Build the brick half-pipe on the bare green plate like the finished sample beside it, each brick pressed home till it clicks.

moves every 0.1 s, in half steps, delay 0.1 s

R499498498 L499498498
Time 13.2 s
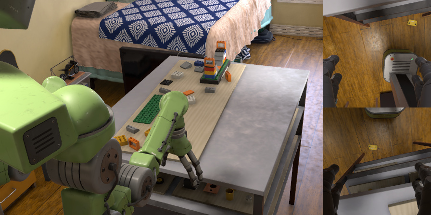C529 R498709520500600500420500560126t518426647i518574647m482574647r482426647e469662450 L400709561500600500580500440126t518574647i518426647m482426647r482574647e380669490

R499490498 L502492506
R501478497 L506484520
R501464497 L511472536
R501454497 L515458547
R499444498 L517444553
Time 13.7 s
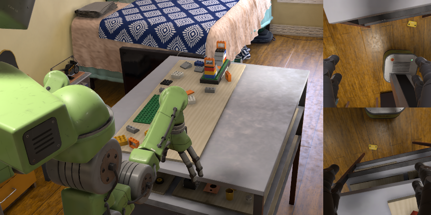C529 R498702520500600500420500560126t518426647i518574647m482574647r482426647e469658451 L402703568500600500580500440126t518574647i518426647m482426647r482574647e382665498

R499436498 L516434556
R499436498 L513432551
R501444497e506472513 L512438542
R500456496e504482510 L509450530e508476523
R500468496 L506464517
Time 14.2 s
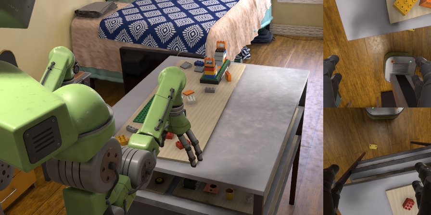C529 R498687520500600500420500560126t518426647i518574647m482574647r482426647e470650453 L406688581500600500580500440126t518574647i518426647m482426647r482574647e386651511

R500484496 L503478508
hold
R501498497
hold
hold
hold
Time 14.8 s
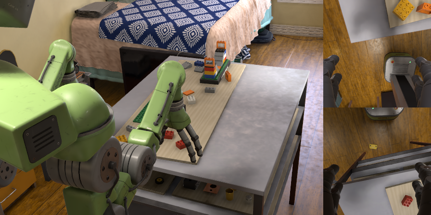C529 R498685520500600500420500560126t518426647i518574647m482574647r482426647e470648453 L406685583500600500580500440126t518574647i518426647m482426647r482574647e386649513

L501498497
R500498496
L500498496
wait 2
L501498497
B500501499
B500503498
B500507496
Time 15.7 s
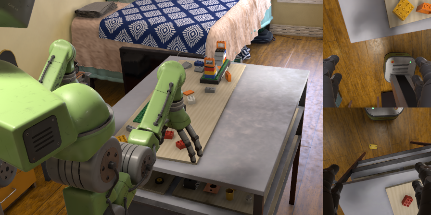C529 R498685520500600500420500560126t518426647i518574647m482574647r482426647e470648453 L407685583500600500580500440126t518574647i518426647m482426647r482574647e386649513

B499511493
B499515490
B499518488
B500522487
B499525484
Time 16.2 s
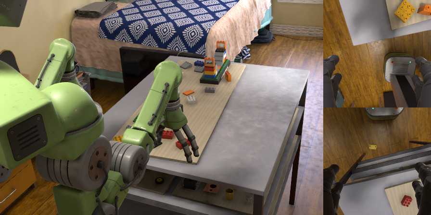C529 R495685521500600500422500563126t518426647i518574647m482574647r482426647e464648455 L405685587500600500578500437126t518574647i518426647m482426647r482574647e382649519

B499529482
B499532480
B500535478
B499538476
B499541474
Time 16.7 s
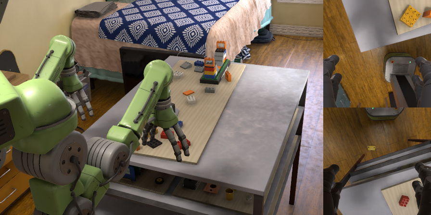C529 R488685524500600500427500569126t518426647i518574647m482574647r482426647e451648461 L403685597500600500573500431126t518574647i518426647m482426647r482574647e375649530

B499544472
B500546470
B499549469
B499552467
B499554466
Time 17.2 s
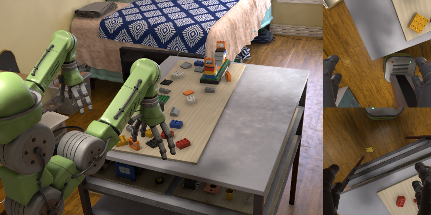C529 R478685529500600500435500576126t518426647i518574647m482574647r482426647e434648470 L402685611500600500565500424126t518574647i518426647m482426647r482574647e366649548

B500556464
B499558463
B499560462
B499561461
B500563460
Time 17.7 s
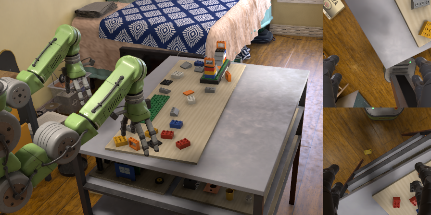C529 R466685537500600500447500585126t518426647i518574647m482574647r482426647e415648485 L403685629500600500553500415126t518574647i518426647m482426647r482574647e359649571

B500564459
B500565459
B499566458
B499567458
B500567457
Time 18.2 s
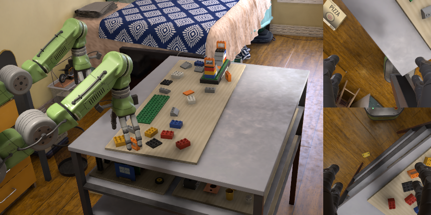C529 R455685548500600500460500592126t518426647i518574647m482574647r482426647e396648504 L406685648500600500540500408126t518574647i518426647m482426647r482574647e354649598

B500568457
B500568457
B499567457
B500567457
B500567457
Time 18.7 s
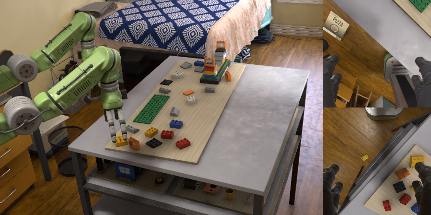C529 R445685561500600500476500597126t518426647i518574647m482574647r482426647e380648527 L413685667500600500524500403126t518574647i518426647m482426647r482574647e354649626

B500566458
B499565459
B499564459
B499563460
B499561461
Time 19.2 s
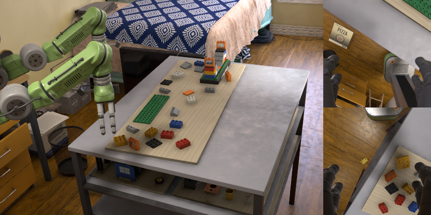C529 R437685574500600500491500600126t518426647i518574647m482574647r482426647e368648550 L422685684500600500509500400126t518574647i518426647m482426647r482574647e357649653

B499560462
B500558463
B500556464
B499554466
B499552467
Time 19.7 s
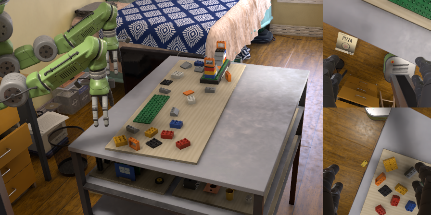C529 R433685587500600500504500600126t518426647i518574647m482574647r482426647e361648573 L433685698500600500496500400126t518574647i518426647m482426647r482574647e364649676

B499549469
B499546471
B499543473
B499541474
B499538476
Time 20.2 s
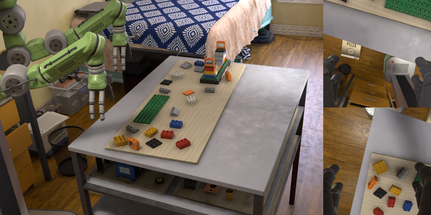C529 R430685598500600500515500599126t518426647i518574647m482574647r482426647e357648591 L442685708500600500485500401126t518574647i518426647m482426647r482574647e371649693

B499535477
B500531480
B500528482
B499525484
B499521486
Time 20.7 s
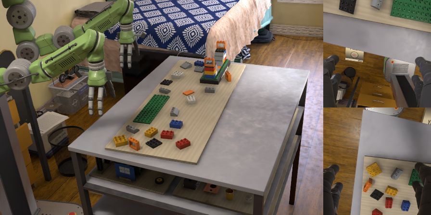C529 R429685605500600500522500597126t518426647i518574647m482574647r482426647e356648604 L450685714500600500478500403126t518574647i518426647m482426647r482574647e377649705

B499518489
B500514491
B500511493
B500507496
B499504498
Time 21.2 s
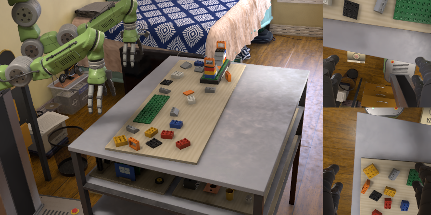C529 R429685608500600500525500597126t518426647i518574647m482574647r482426647e356648609 L453685717500600500475500403126t518574647i518426647m482426647r482574647e380649709

hold
hold
hold
hold
hold
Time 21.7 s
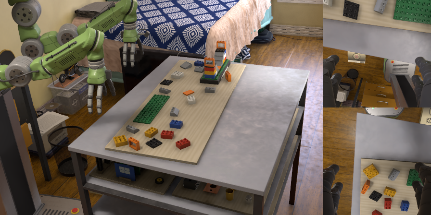C529 R428685608500600500525500597126t518426647i518574647m482574647r482426647e356648609 L452685717500600500475500403126t518574647i518426647m482426647r482574647e380649710

B502502499
B509508495
B519519488
B530530482
B537536479
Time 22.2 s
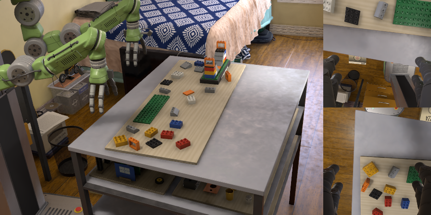C529 R434684608501600500528499596126t518426647i518574647m482574647r482426647e363648613 L461684716501600501471501404126t518574647i518426647m482426647r482574647e391650712

B537536479
B531530482
B521521487
B509509494
hold
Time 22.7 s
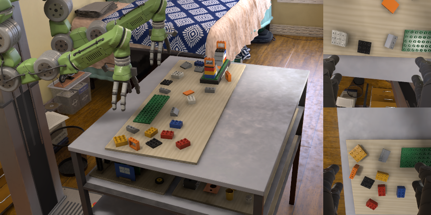C529 R452686613499600500534501594126t518426647i518574647m482574647r482426647e376648619 L485686719499600500466499406126t518574647i518426647m482426647r482574647e410649717

B499499500
B501500499
B503502499
B504504499
B505505498
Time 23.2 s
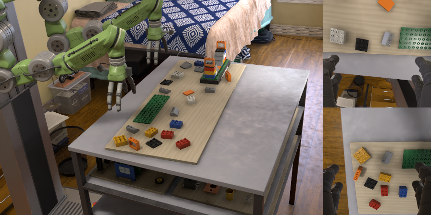C529 R450685611500600500534500594126t518426647i518574647m482574647r482426647e378648619 L483685717500600500466500406126t518574647i518426647m482426647r482574647e411650717

B506505497
B506506497
B505506496
B505506496
B506506496
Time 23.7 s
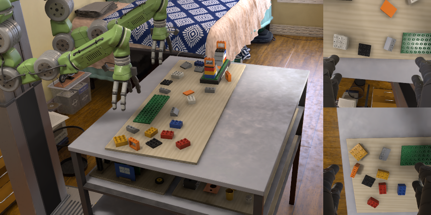C529 R452685612500600500535500594126t518426647i518574647m482574647r482426647e381648621 L487685718500600500465500406126t518574647i518426647m482426647r482574647e415649718

B507507496
B508507496
B508508496
B508508495
B508508495
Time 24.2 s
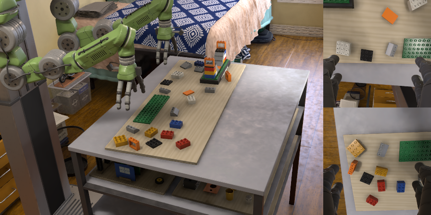C529 R457685612500600500537500593126t518426647i518574647m482574647r482426647e385648622 L494685717500600500463500407126t518574647i518426647m482426647r482574647e421649719

B508507495
B507507496
B507507496
B507508496
B507507495
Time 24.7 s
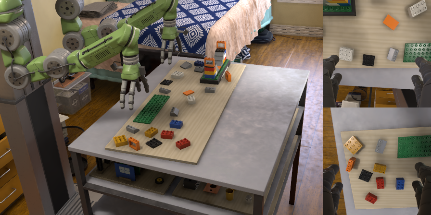C529 R461685613500600500538500592126t518426647i518574647m482574647r482426647e389648624 L499685717500600500462500408126t518574647i518426647m482426647r482574647e427649720

B507507496
B506506496
B506506497
B505505497
B505504497
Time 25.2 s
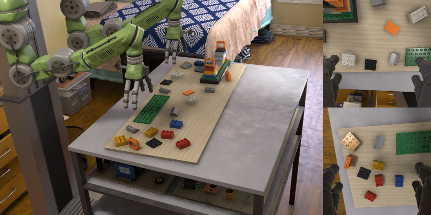C529 R465685613500600500539500592126t518426647i518574647m482574647r482426647e393648625 L504685717500600500461500408126t518574647i518426647m482426647r482574647e432649721

B504504497
B503503498
B502503499
B502502499
hold
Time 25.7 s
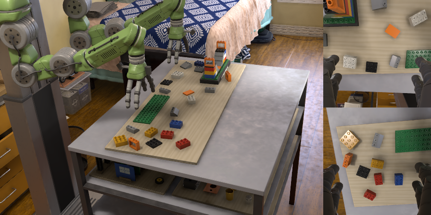C529 R466685613500600500540500592126t518426647i518574647m482574647r482426647e394648626 L507685717500600500460500408126t518574647i518426647m482426647r482574647e434649721

hold
hold
B501501500
hold
B502502499
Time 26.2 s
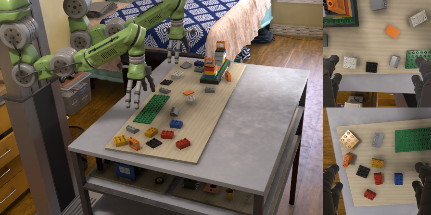C529 R466685613500600500540500592126t518426647i518574647m482574647r482426647e395648626 L507685717500600500460500408126t518574647i518426647m482426647r482574647e435649721

B502502498
B503503498
B503503498
B503503498
B503503498
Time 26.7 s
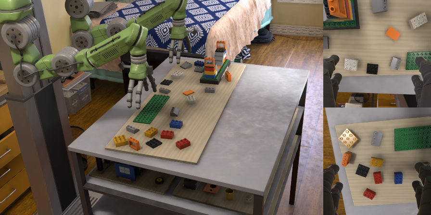C529 R468685613500600500541500591126t518426647i518574647m482574647r482426647e396648626 L509685716500600500459500409126t518574647i518426647m482426647r482574647e437649721

B504504498
B504504498
B504504498
B504504498
B504504498
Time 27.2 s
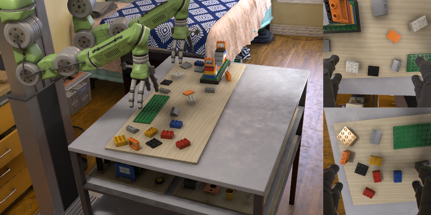C529 R470685613500600500541500591126t518426647i518574647m482574647r482426647e398648627 L512685716500600500458500409126t518574647i518426647m482426647r482574647e440649722

B503503498
B503503498
B503503498
B503503498
B502502498
